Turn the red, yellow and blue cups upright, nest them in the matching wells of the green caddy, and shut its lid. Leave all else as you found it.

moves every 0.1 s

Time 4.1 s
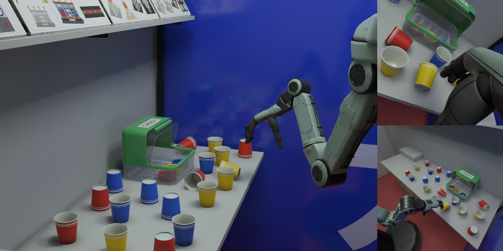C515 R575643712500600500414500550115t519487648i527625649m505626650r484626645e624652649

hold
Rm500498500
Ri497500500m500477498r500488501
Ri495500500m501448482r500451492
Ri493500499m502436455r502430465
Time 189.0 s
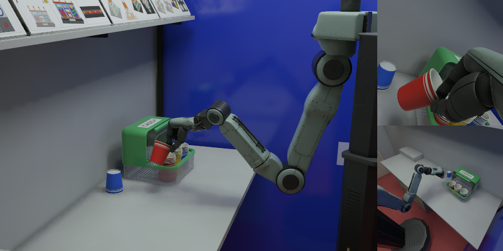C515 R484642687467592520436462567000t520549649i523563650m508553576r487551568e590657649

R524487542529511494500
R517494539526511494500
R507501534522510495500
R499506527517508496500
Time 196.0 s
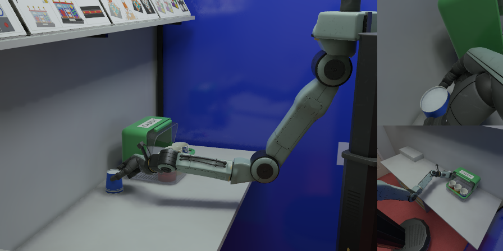C515 R430670690414550500500500600034t519519649i520592650m508553588r487548578e567647651

Rt500499500i500499500m500500501r500500501
Rt500502500i500497500m500500501r500500501
R500500500t500508499i501492499m500500497r500500497
Rt501511499i501489499m500500496
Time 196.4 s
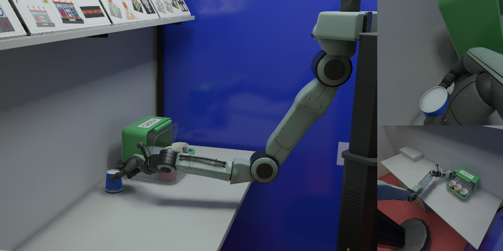C515 R429670690414550500500500600033t519520649i520591650m508553587r487549578e566647651

R500499500m500500496r500500496
R500492500t501510499i501490499m500500496r500500497
R501482500501500499500t500508499i500493499m500500496r500500497
R504470499503498496500t500505499i500495499m500500496r500500497
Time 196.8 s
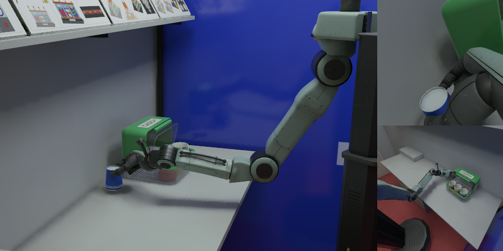C515 R430665690414552500500499600031t520521649i519589650m508553582r487549574e566647650

R510462496504496491500t500504500i500497500m500500496r500501497
R520458494506495487500t500502500i501498500m500500499
R529457492508494484500i501499500m500500502r500501501
R539462493509492480500t500501500m500500504r500500503
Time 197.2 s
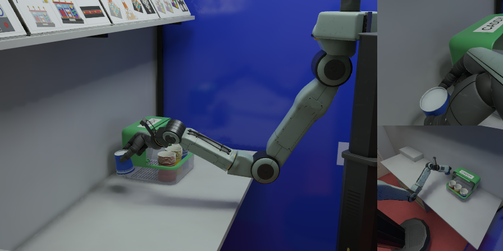C515 R440647687427568500490490599032t519521649i520590650m508553581r487550572e567648650

R547467495510491478500i500499500m500500504r500499504
R553475500511490476500m500500503
R556483505511490475500m500500503r500499502
R557491511511490474500t500501500r500500502
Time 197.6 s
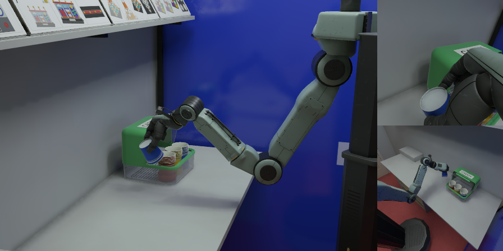C515 R462639687451587503474482595032t519521649i520590650m508553585r487549575e570649651

R556498516511490474500m500500502
R554505520511490474500i500499500
R552510524512490474500r500500501
R550514528512490475500m500500501
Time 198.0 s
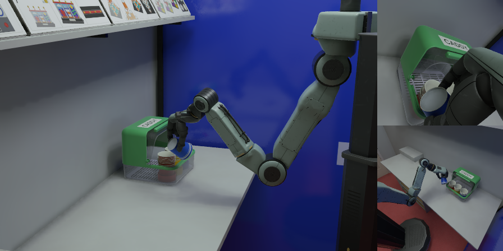C515 R490641698488598516449480584032t519520649i520590650m508553587r487549577e574651653

R547519531511491475500t500501500
R543524533511491475500
R540529535511491476500
R535534535511492477500
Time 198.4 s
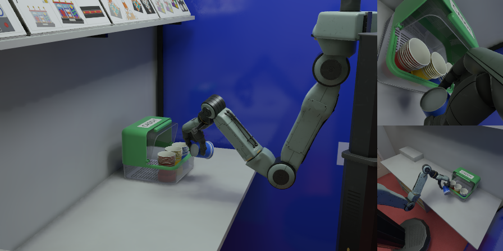C515 R510652713520593532433489573032t519520649i520590650m508553587r487549578e584655655

R530537534511492478500
R524539530510492481500
R517539525508494485500r500500501
R510537517505496491500
